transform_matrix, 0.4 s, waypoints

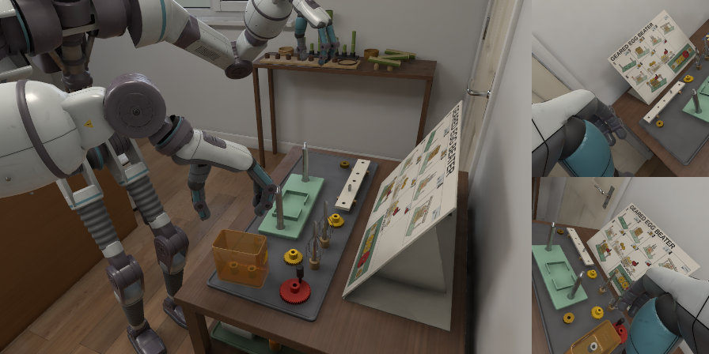R 666 -59 193, 0 0 -100, 59 80 0, 78, tips 22 9 153, 30 108 155, 6 107 155. L 419 529 289, 0 0 -100, -100 0 0, 51, tips 22 -22 153, 33 -94 155, 9 -94 154. Base. Camera 1102 -402 605, -59 60 -54, 74 67 -6
right matrix: -0.805 0.594 -0.001 0.666 0.594 0.805 -0.002 -0.059 -0.001 -0.002 -1.000 0.193; gripper: 0.078; thumb: 0.022 0.009 0.153; index: 0.030 0.108 0.155; middle: 0.006 0.107 0.155
left matrix: 0.000 -1.000 0.000 0.419 -1.000 0.000 0.000 0.529 0.000 0.000 -1.000 0.289; gripper: 0.051; thumb: 0.022 -0.022 0.153; index: 0.033 -0.094 0.155; middle: 0.009 -0.094 0.154
base: 0.000 0.000 0.000

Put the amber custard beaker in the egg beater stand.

right matrix: -0.981 0.192 -0.002 0.666 0.192 0.981 -0.002 -0.055 0.001 -0.003 -1.000 0.170; thumb: 0.022 0.008 0.153; index: 0.030 0.107 0.155; middle: 0.006 0.107 0.154
left matrix: -0.001 -1.000 0.000 0.419 -1.000 0.001 0.000 0.529 0.000 0.000 -1.000 0.289; gripper: 0.052; thumb: 0.022 -0.021 0.153
